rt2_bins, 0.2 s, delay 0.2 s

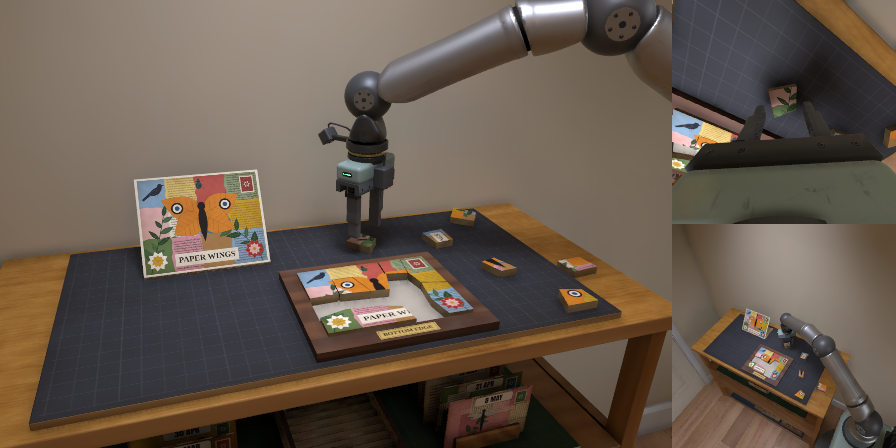R 618 -304 56, -1 0 -100, -80 -60 0, 54. Base. Camera 942 545 449, -28 -87 -40, -95 30 1

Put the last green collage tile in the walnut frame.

0 128 128 119 128 128 128 129 128 128 128
